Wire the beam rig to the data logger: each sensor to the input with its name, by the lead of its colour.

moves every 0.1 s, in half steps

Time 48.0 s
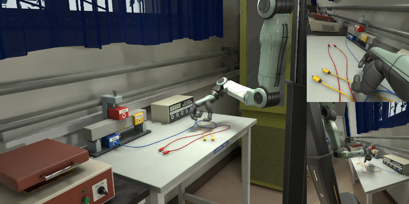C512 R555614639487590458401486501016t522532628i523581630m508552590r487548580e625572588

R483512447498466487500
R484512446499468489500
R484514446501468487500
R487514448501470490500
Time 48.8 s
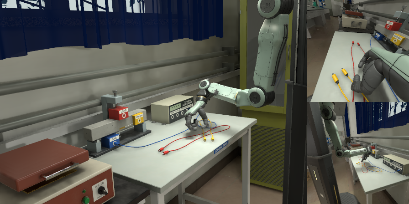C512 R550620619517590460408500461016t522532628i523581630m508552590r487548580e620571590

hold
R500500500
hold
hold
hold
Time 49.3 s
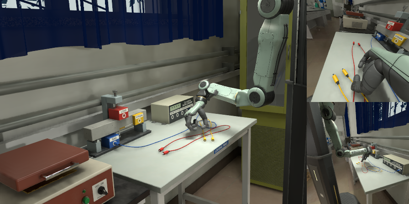C512 R550620618518590459408500460016t522532628i523581630m508552590r487548580e620571590

R505500488
R511504475
R519516461
R522528450
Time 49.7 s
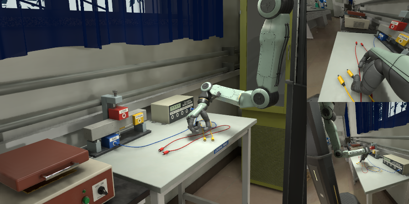C512 R553622611518590459408500460016t522532628i523581630m508552590r487548580e623572586

R519536461
R511538475t500501500i500498500
R505532488t500505500i500495500
R503522497
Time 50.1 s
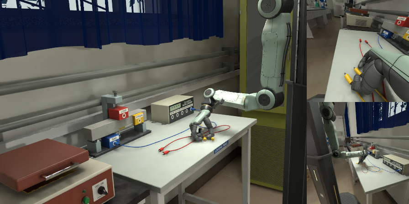C512 R555629606518590459408500460014t522533629i523579630m508552590r487548580e627572581

R501510499i500495500
Ri501495500
Ri501495500
R499504499t500502500i501495500
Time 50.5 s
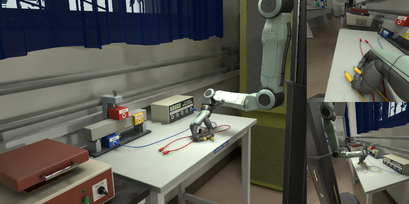C512 R556630607518590460408500460007t523536628i524573631m508552590r487548580e627572581

R499504499500500500500t500503500i501495500
Ri500495500
Rt500501500i500498499
Rt500506498i501494497m500500497r500500497
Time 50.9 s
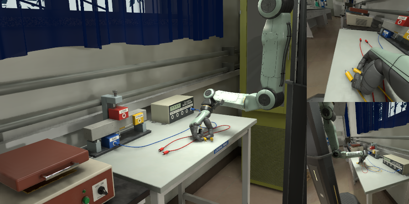C512 R555630607518590460408500460004t523538628i525569630m508552590r487548580e627572581

R501498499500500500500t501510496i502491495m500499496r500500496
R500490500t501511496i502490495
R500476500t501509497i501492496m500500496r500500496
R500464500t500505499i500495498m500500496
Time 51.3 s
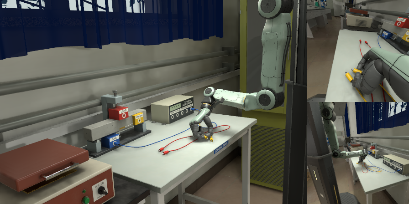C512 R556628606518590460408500460000t522540627i525567630m508552585r487548575e627572581

R500464500t500504500i500496499m500500496r500500497
R500472500t501504499m500500496r500501497
R500486500m500500496r500501497
Rm500500496r500501497
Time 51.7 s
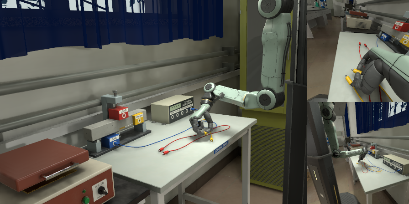C512 R556622606518590460408500460001t522540628i525568631m508552579r487549571e628572581

hold
Rm500501498r500501498
hold
R499498504500504500500
R498496509500510500500m500501499r500502499
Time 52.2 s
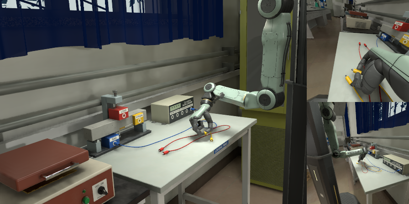C512 R555622607517590460408500461001t522540628i525568631m508553577r487550569e628572581

R498494517500518503500
R499492528500526503500
R499488534500532503500
R498486536502534504500
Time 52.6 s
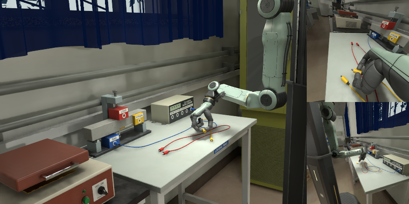C512 R555620612508590457402498479001t522540628i525568631m508554576r487552568e630572578

R499486537500536506500i501495497
R501486538500536506500
R501486538502536504500
R500484540503536505500t501506498i501494497
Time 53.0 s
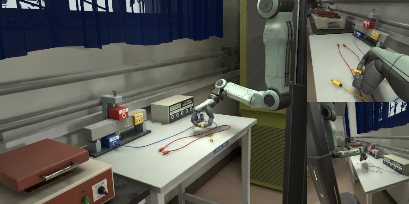C512 R554616621492590457400495507001t522540628i525567630m508554576r487552568e632572574

R500484540503536505500t501507497i501493496
R499486537503536505500t501508497
R501486538503536505500t501509496i502492495
R501488538503536505500t502510496i502491495
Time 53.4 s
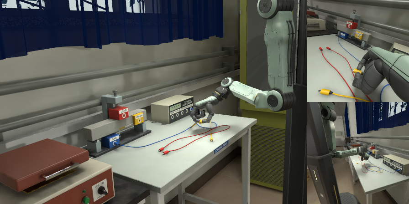C512 R553613630477590463407490535001t522541628i525567630m508554576r487552568e634572568

R500488540504536504500
R500490540504536504500t502511496i502489495
R500490540504536504500
R498492538504536501500
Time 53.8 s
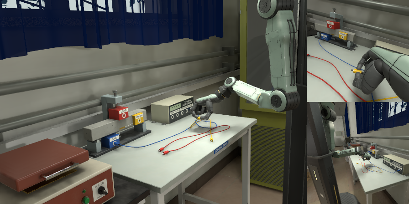C512 R553611639466590473418486556000t522541628i526567631m508554576r487552568e637571563

R497492540504536501500
R497492540504536501500
R497496540503536500500
R497498540501536501500
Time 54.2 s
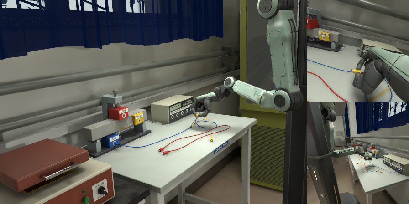C512 R552609650459590486440484578000t521541628i526567631m508554576r487552568e639570562

R495500541503538500500
R495502541501538499500
R495502541500536500500
R493506542499536499500
